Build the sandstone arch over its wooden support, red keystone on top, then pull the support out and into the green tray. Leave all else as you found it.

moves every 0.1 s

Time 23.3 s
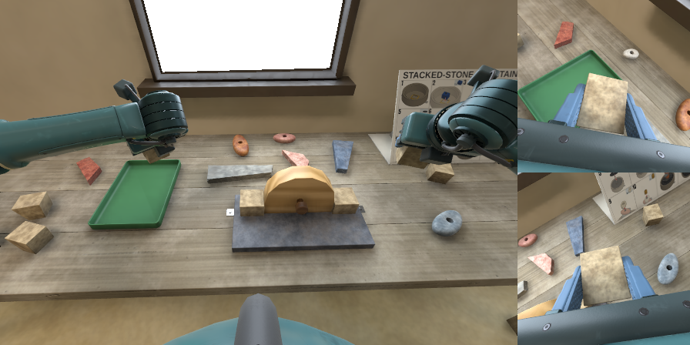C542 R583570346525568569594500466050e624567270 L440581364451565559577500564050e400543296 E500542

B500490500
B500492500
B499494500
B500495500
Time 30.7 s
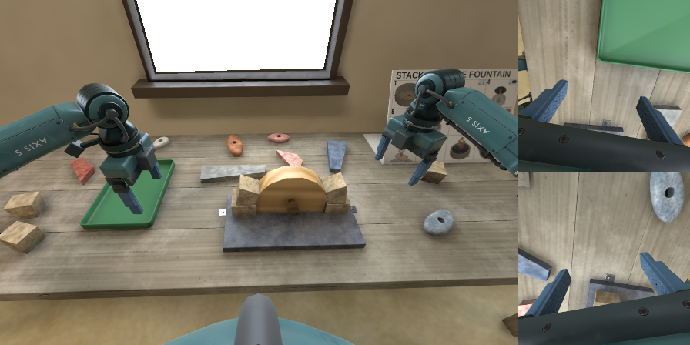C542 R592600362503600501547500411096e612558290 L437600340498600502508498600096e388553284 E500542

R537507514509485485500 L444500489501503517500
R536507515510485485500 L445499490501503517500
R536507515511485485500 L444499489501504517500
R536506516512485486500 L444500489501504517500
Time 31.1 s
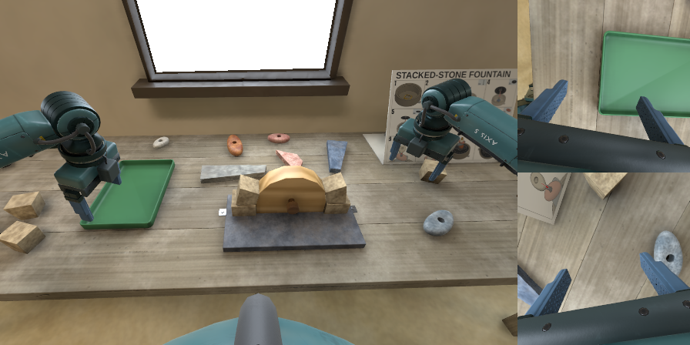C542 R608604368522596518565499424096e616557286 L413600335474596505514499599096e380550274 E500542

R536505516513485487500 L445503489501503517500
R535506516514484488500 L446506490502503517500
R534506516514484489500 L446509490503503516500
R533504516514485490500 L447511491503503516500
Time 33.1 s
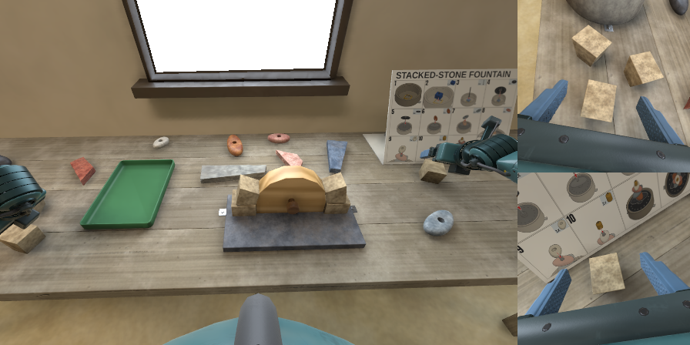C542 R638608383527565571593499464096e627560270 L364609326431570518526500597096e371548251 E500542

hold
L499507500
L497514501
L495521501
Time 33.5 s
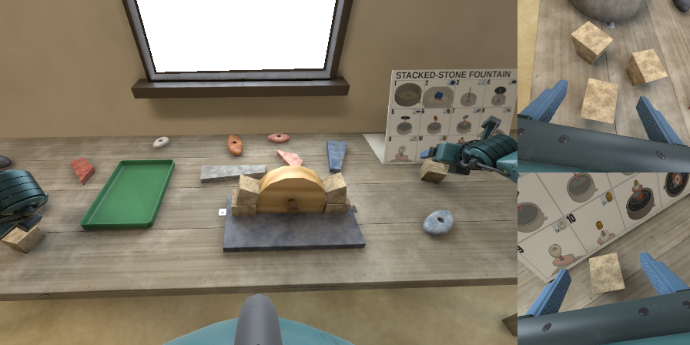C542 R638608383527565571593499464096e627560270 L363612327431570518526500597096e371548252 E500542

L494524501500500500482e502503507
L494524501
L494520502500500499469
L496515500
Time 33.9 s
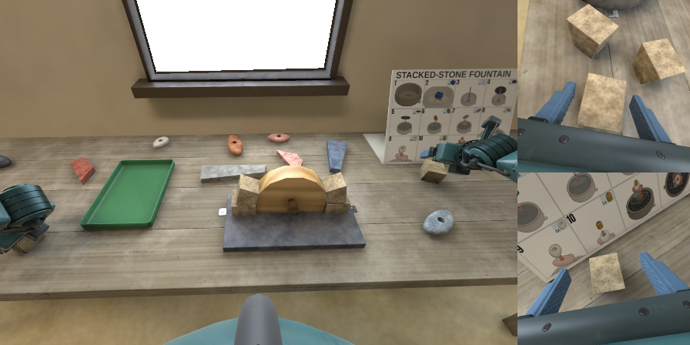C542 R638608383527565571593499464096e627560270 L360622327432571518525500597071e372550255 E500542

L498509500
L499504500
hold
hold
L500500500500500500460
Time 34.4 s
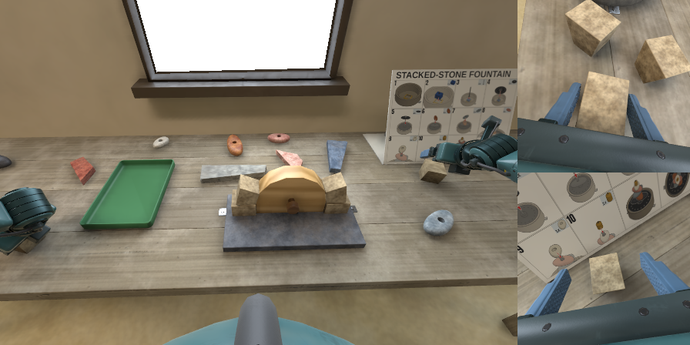C542 R638608383527565571593499464096e627560270 L360623327432571518525500597062e372551255 E500542

L500500500500500500460
L500500500500500500460
L500500500500500500460
L500500500500500500490
L500500500500500500490
L500500500500500500490
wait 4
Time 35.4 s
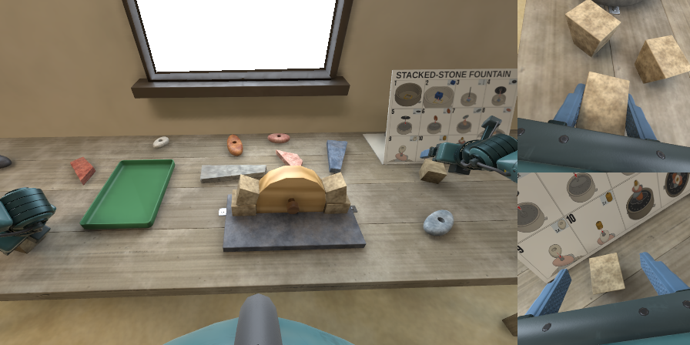C542 R638608383527565571593499464096e627560270 L360623327432571518525500597050e372551255 E500542

L500489500
L502477500
L508467501500499499500
L518465503500499497500
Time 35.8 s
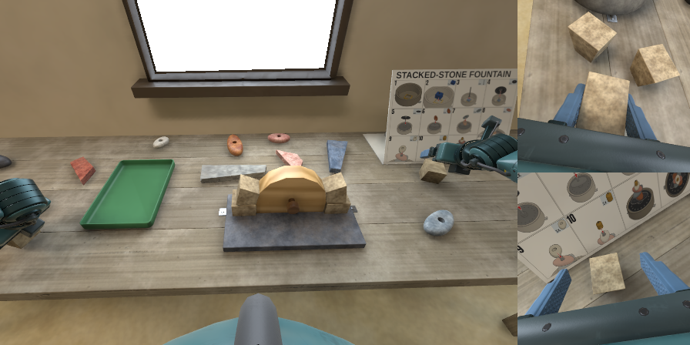C542 R638608383527565571593499464096e627560270 L361616327432571517525500597050e371548253 E500542

L531470505500499494500
L542477507499498492500
L549483509499497491500
L553486510499497491500
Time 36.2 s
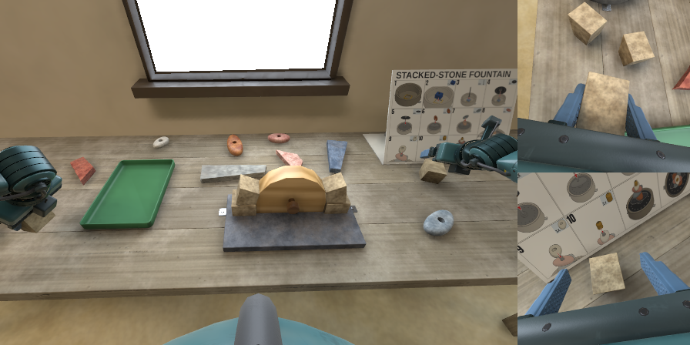C542 R638608383527565571593499464096e627560270 L377605330440578515522498598050e373548258 E500542

L554487509499497491500e511501529
L554486509499497490500
L553486509499497490500
L554487509499497490500
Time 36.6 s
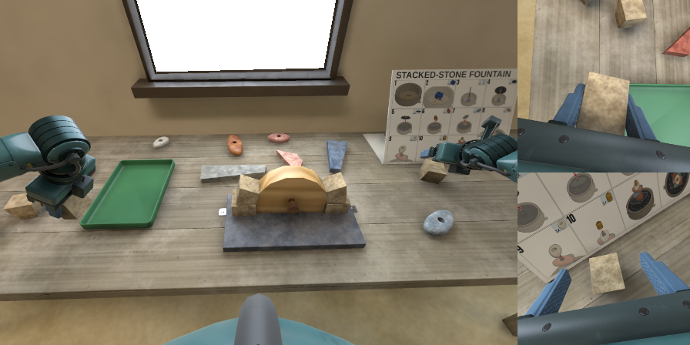C542 R638608383527565571593499464096e627560270 L400600334451586511517497598050e378549271 E500542

L554487509499497490500
L554486509499497489500e520496530
L554486509499498490500e521486530
L554486510499498490500e523478530
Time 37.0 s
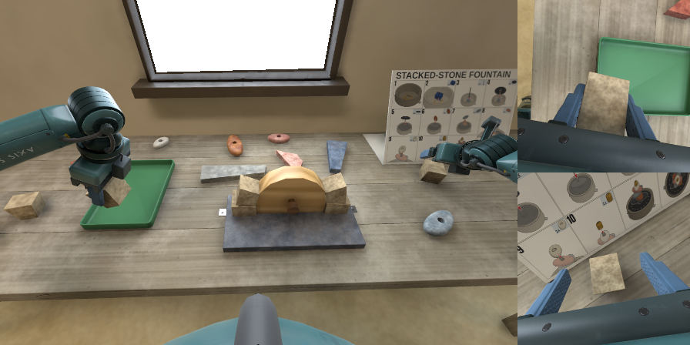C542 R638608383527565571593499464096e627560270 L423595337464593508513497599050e387548283 E500542

R500501500 L554486510499497490500e524480528
L553485509499497490500e525481526
Re500501499 L553485508499497490500e526484523
L554485509499497489500e528488522
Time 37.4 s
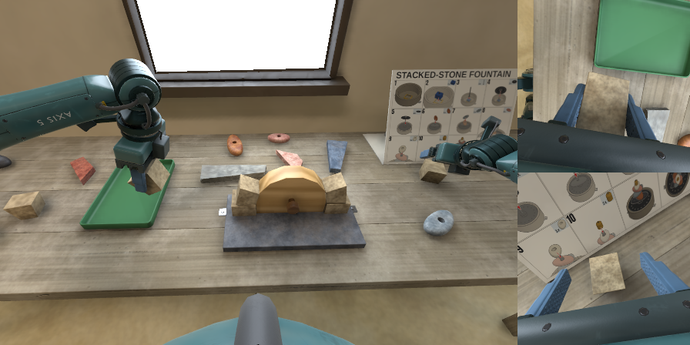C542 R638608383527565571593499464096e627560270 L446589341477597505508497600050e398539295 E500542

L554485509499498489500e528495520
L555485510499498490500
L554485509499497490500
L553486509500497490500
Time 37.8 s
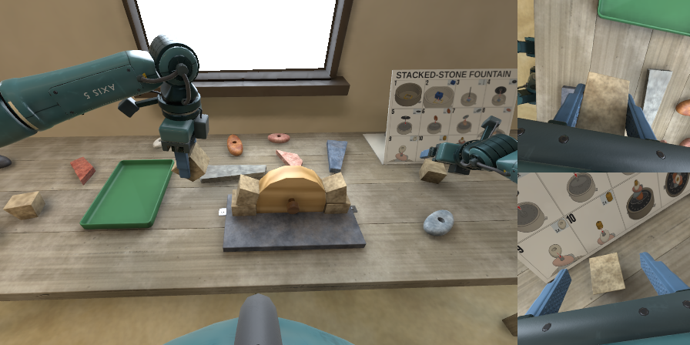C542 R638608383527565571593499464096e626560270 L469583345492600502503499600050e411538303 E500542

L552489509500497490500
L550495508499497490500
L544508507499498491500
L537519507500498492500
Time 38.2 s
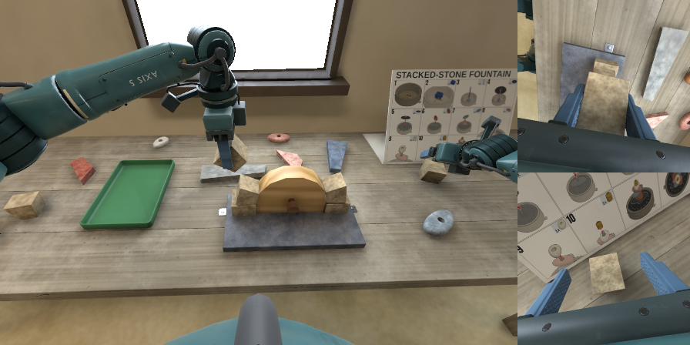C542 R638608383527565571593499464096e626560270 L490581349505600500499500600050e424539309 E500542

L527523505500498495500
L517520504500499497500
L508512502500500498500
L502504501
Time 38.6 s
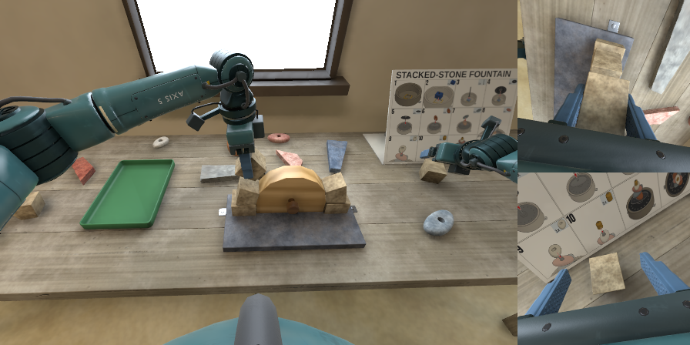C542 R638608383527565571593499464096e626560270 L498590350511599500497500600050e430543310 E500542

hold
hold
L501504499
L502509499
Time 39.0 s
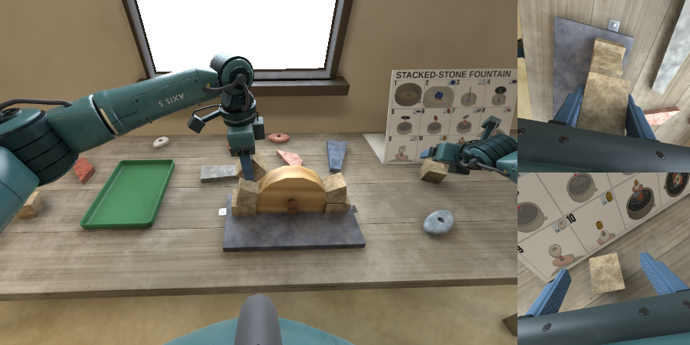C542 R638608383527565571593499464096e627560270 L499591350511599500497500600050e429544310 E500542

L503514499
L503515499
L503514499
L503511499
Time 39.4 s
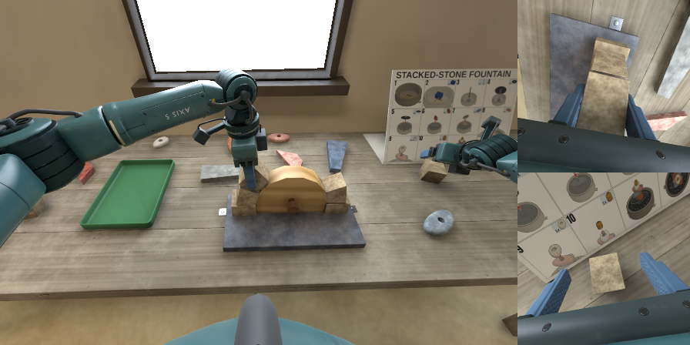C542 R638608383527565571593499464096e627560270 L500598350511599500497500600050e430547310 E500542

L502508500
L501505500
L501504500
L501502500
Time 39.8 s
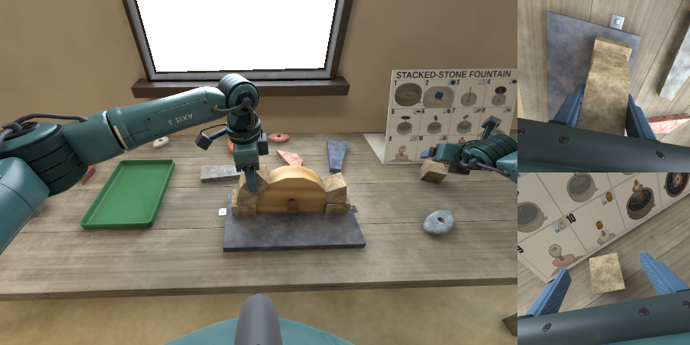C542 R638608383527565571593499464096e627560270 L501600350511599500497500600050e431548310 E500542

hold
hold
L500501500499500500510
hold
hold
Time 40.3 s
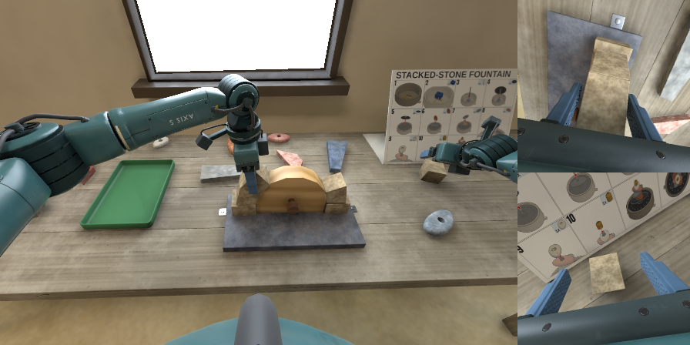C542 R638608383527565571593499464096e626560270 L501600350511599499497501600060e431549310 E500542

hold
L498495500500500500536
L495484500
L488474500
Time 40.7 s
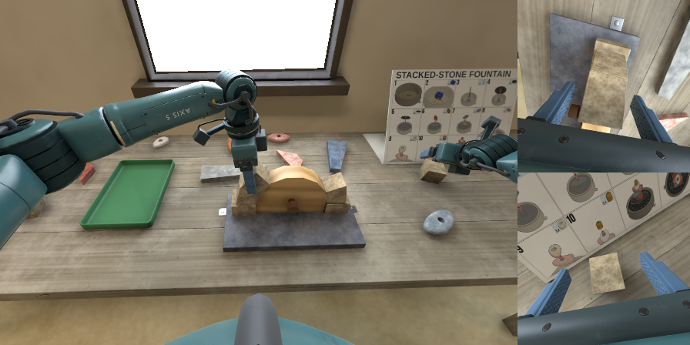C542 R638608383527565571593499464096e626560270 L499596350511599499497501600082e430547310 E500542

L480469499500500501500
L470475499500500503500
L459486500500499505500
L451497500499498507500
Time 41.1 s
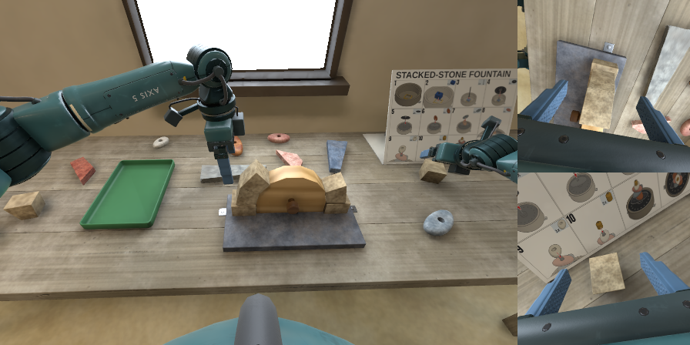C542 R638608383527565571593500464096e626560270 L485587350506600500496501600096e422542308 E500542

L446504501498498507500
L445507501498498508500
L444508500498498508500
L444507500499498508500
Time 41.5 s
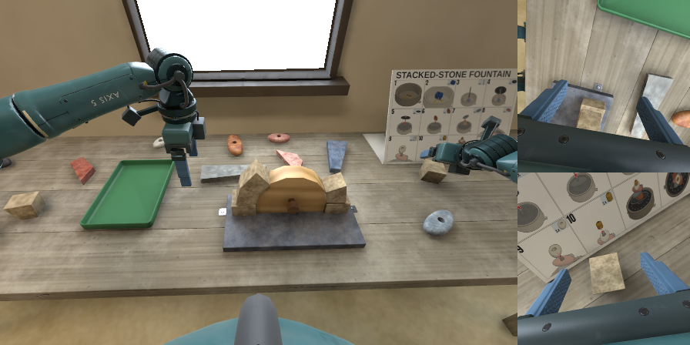C542 R638608383527565571593500464096e626560270 L461590350495600497493502600096e410542303 E500542

L444507500499499508500
L444507501499499508500
L444507501499498508500
L445506500499498508500
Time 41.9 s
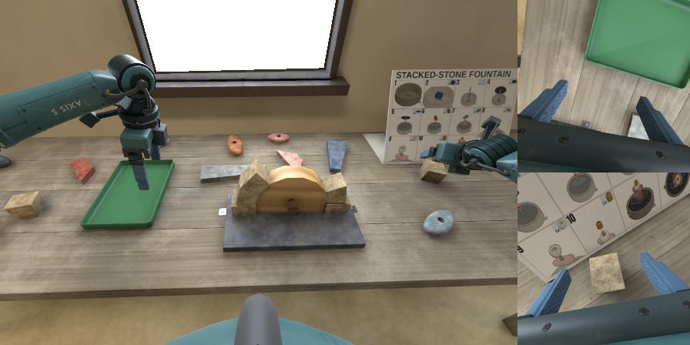C542 R638608383527565571593500464096e627560270 L438593350484599496491503600096e399542296 E500542

L444507500499498508500
L444507501499498508500
L445507501498498508500
L445506500498498508500e488495489
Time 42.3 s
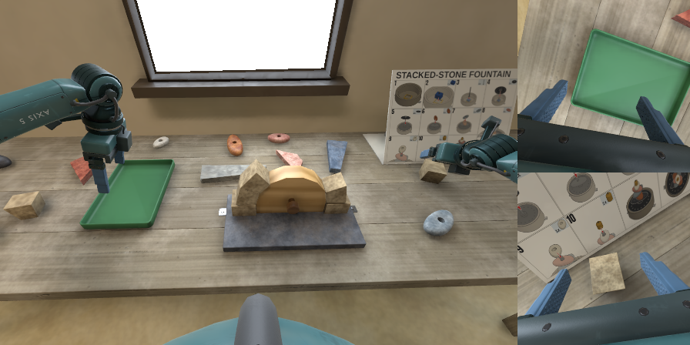C542 R638608383527565571593500464096e627560270 L414596351473596493488504599096e392542290 E500542

L445507500499498509500e489495489
L445507501499498510500e491500489
L445509501499497511500
L445511500498497513500
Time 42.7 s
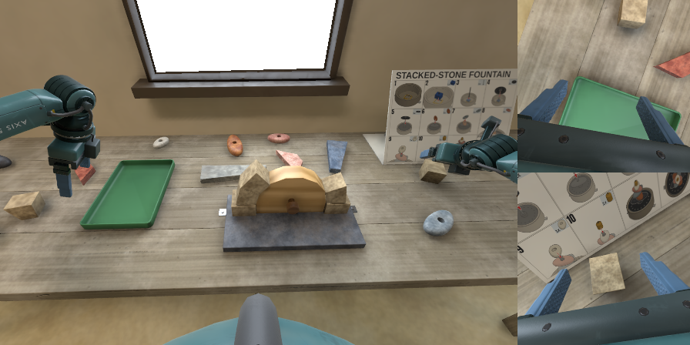C542 R638609383527565571593500464096e626560270 L390600351459591490484504599096e388542286 E500542

L444512500498497515500
L445512501498497516500
L445512501498496516500
L446513501498496516500
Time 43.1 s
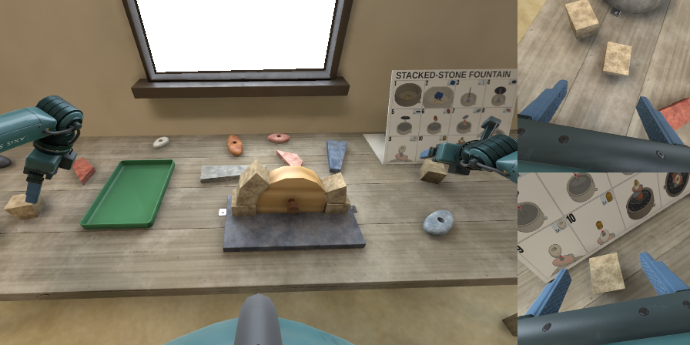C542 R638609383527565571593499464096e626560270 L366605351440579484478503597096e389544287 E500542

L448512501498497515500
L455510501498498513500
L465507501499498511500
L479505501500499507500
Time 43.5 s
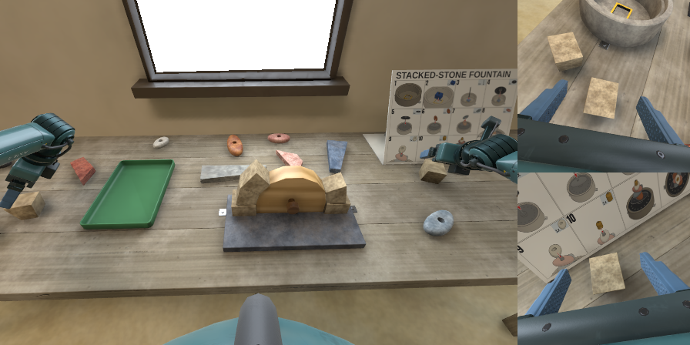C542 R638609383527565571593499464096e627560270 L348609351428567480474501597096e393549290 E500542

L492502502
hold
hold
hold
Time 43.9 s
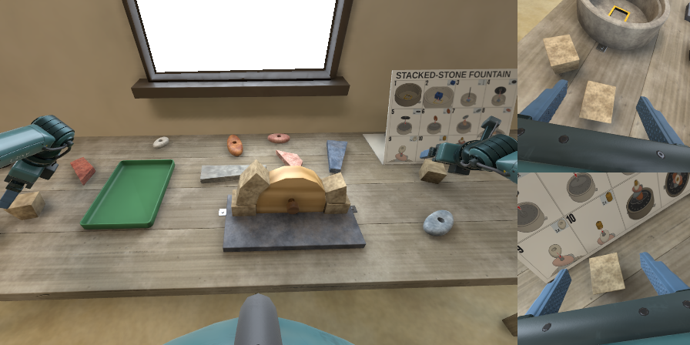C542 R638609383527565571593499464096e626560270 L347609351427566480474501597096e394550291 E500542

R501506502 L499506499
R501512504 L497512498
R501518506 L496519498500500501500
R502521507500500501482 L495522498501501501482
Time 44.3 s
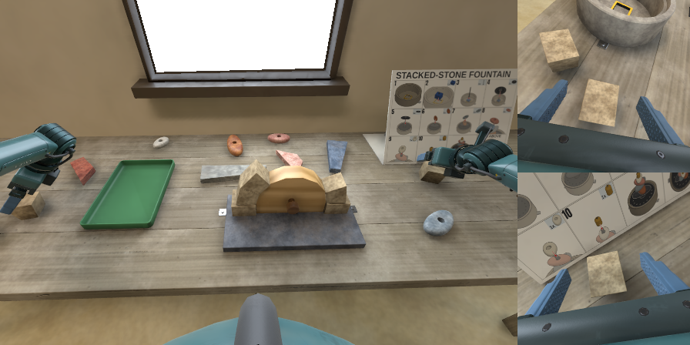C542 R639614385527565571593500464096e625562272 L346615351427565480474500597096e395552291 E500542

R502522507 L495522498
R502519506500499500470 L495519498500500500469
R501513504 L497514499
R501508502 L498508499
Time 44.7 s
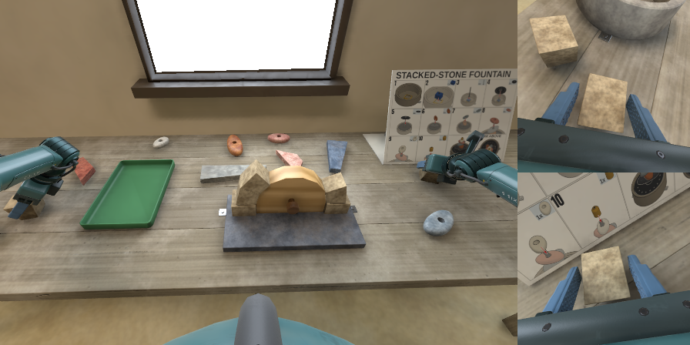C542 R639621387526565571594500465062e621566275 L344622350427565481475500597062e397557292 E500542

R501503501 L499503500
hold
hold
R499500500500500500460 L500500500500500500460
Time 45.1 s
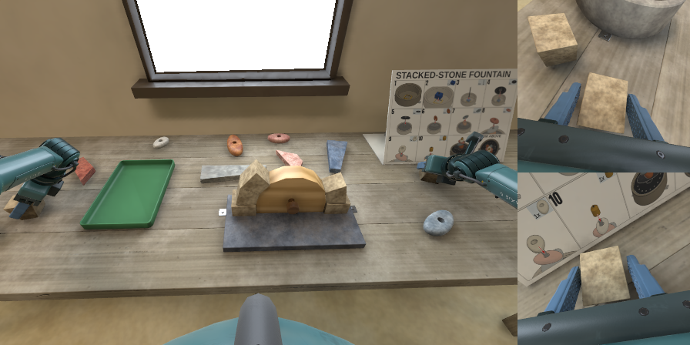C542 R640622387526565571594500465061e621566276 L344622350427565481475500597062e397557292 E500542

R500500500500500500460 L500500500500500500460
R500500500500500500460 L500500500500500500460
R500500500500500500460 L500500500500500500460
R500500500500500500490 L500500500500500500490
R500500500500500500490 L500500500500500500490
R500500500500500500490 L500500500500500500490
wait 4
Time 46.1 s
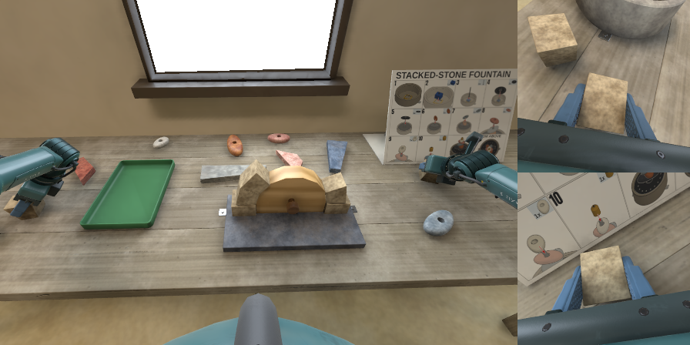C542 R640622387526565571594500465050e621566276 L344622350427565481475500597050e397557292 E500542

R500493500 L500489500
R500485500 L502477500500501500500
R500475500500501501500 L506465500501504501500
R499469499 L513460501500509501500
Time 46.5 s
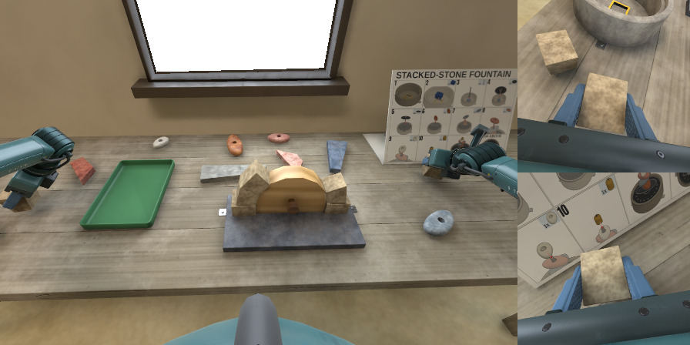C542 R639615387526566570593500464050e622564275 L346612350426565485479499598050e392552289 E500542

R496467498499502501500 L524461502500515502500e476473478
R492469496498503501500 L534465504500521503500e478477477
R488471494497504502500 L540469504500524504500e482482479
R485473493496506502500 L543471505500526504500e485486481
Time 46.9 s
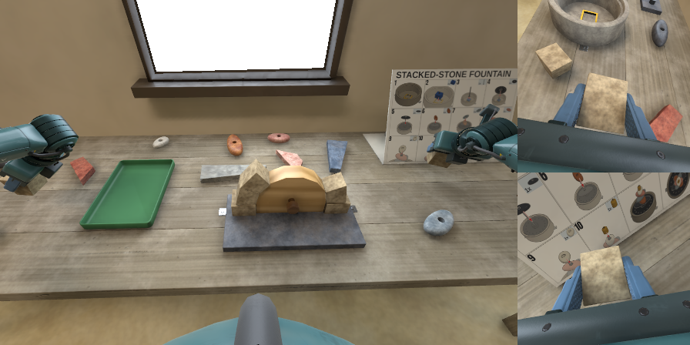C542 R636602385528569567592501460050e624559274 L361598352422562508510499599050e383542279 E500542

R484473493496507503500 L544472505500527504500e488489481
R482473493496507503500 L546471505501527504500e491490483
R482473492496507503500 L546471505501526504500e492492486
R481473492495507503500 L547472506501527504500e494491488
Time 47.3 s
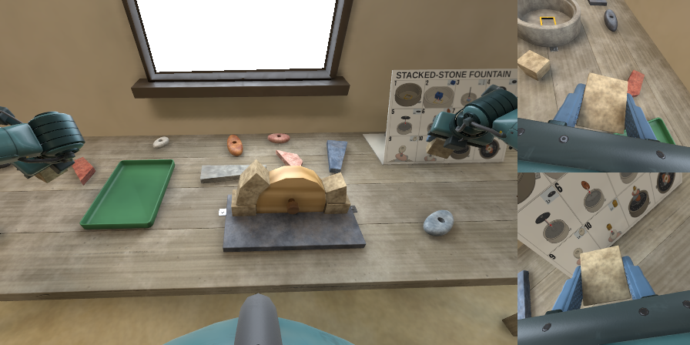C542 R628591382532574559587502450050e624556275 L380586353428558539548500588050e378538272 E500542

R482473493495507503500 L546472506502527504500
R482474493495507503500e495488510 L547472506503527503500
R482473492496507503500 L548471505503527502500
R482473491496507503500 L549470504503527503500
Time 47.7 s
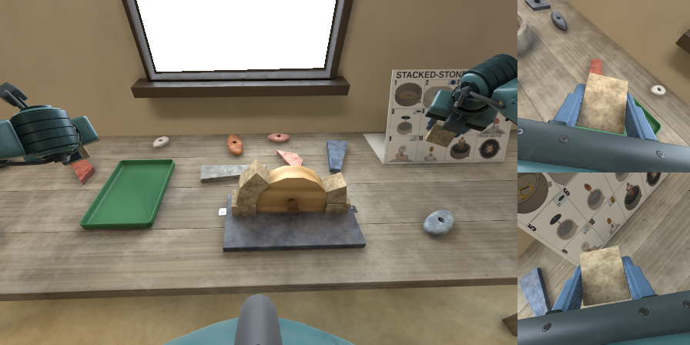C542 R621580379535579550581501441050e622551279 L401574356448553566578499562050e376535267 E500542

R481475492495507503500 L549472503503527503500
R480477492495507503500 L549472504503527502500
R477483490496508504500 L550473503503527501500
R474491489496509505500 L550475502504527501500e499494496
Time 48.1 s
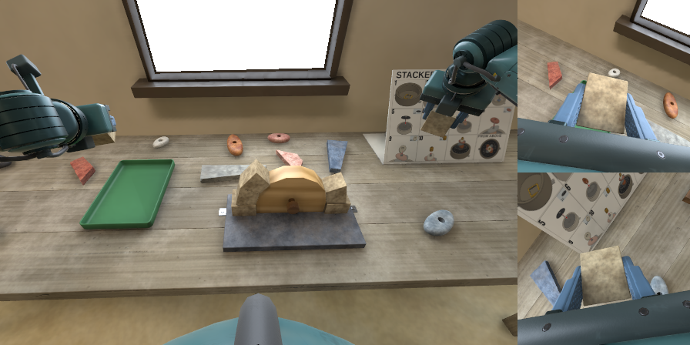C542 R612572375536584541574501433050e619547285 L422563357476549584596500527050e375533265 E500542

R472499489496510507500 L551481502504527501500e499495498
R469503488496510508500 L552487501504527501500e501496501
R468506487496510508500 L552493501504527500500e502497503
R468506487496511507500 L552497500503527500500
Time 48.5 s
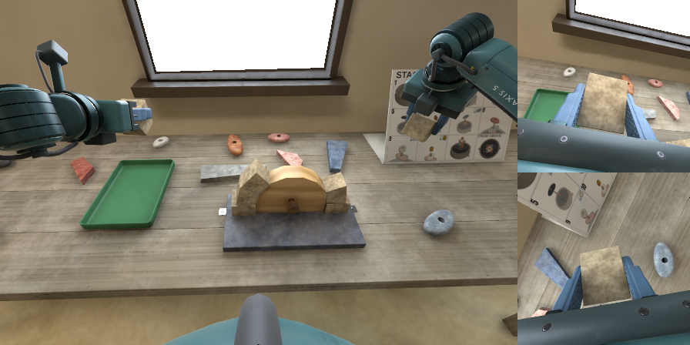C542 R599573370531590530562504422050e615548289 L444558357511544589599500488050e375531265 E500542

R468505488496511507500 L552499499503527499500
R467505488496510508500e490499509 L553500499504527499500
R468505487496510508500e493493507 L552499498504527499500
R469504487496511508500e494491506 L552499497503527499500
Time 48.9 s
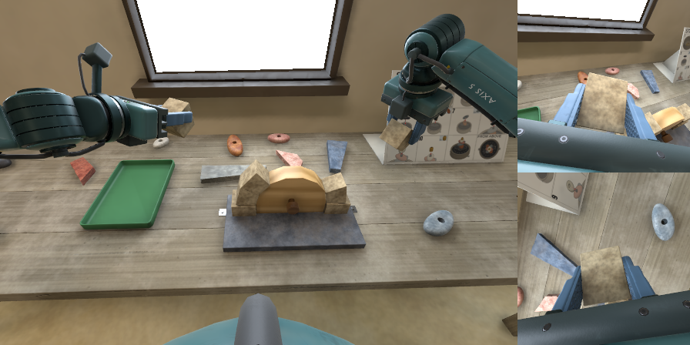C542 R585576364525595520549506413050e611548293 L466558356546539580587500450050e378531270 E500542

R468505488496511508500e494489506 L551499497503527498500
R468505488496510508500e494489506 L550499497502527498500
R472504489496509507500e495489505 L545499496502524498500
R475502490497508506500e496490504 L539499496502520497500
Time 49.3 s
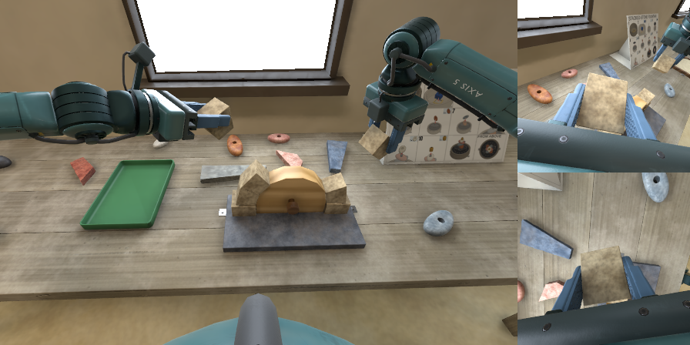C542 R573578359518598512535505406050e608543295 L486558354573535559563500422050e385524279 E500542

R476502491497507506500e496491504 L537499497501519497500
R473503490497508506500e495490505 L541498498502522497500
R470505489496510507500e493494506 L543501497502524498500
R468505488496511508500 L542511494501524498500
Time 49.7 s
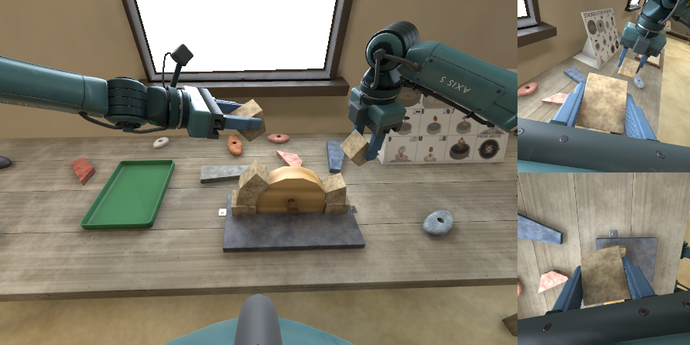C542 R561580355510599505522503402050e606540297 L504559353590531532534500406050e403506289 E500542

R469506489496511508500 L536521494501521497500e532515529
R474509491497510508500 L529532495501519497500e523534530
R480513493498510508500 L523538496500516498500e523535527
R490515496499508507500 L516533497500512498500e521527520
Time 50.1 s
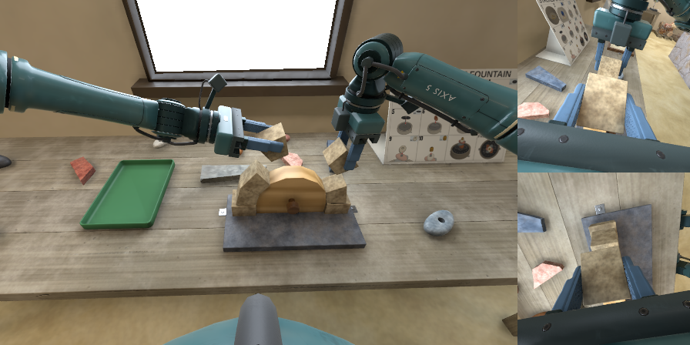C542 R551585351499600500507500400050e604544298 L516572351596527507508499400050e416515301 E500542

R496513498499506505500 L511524497501508498500
R499506499 L505511498501504499500
R499500500500501501500
hold
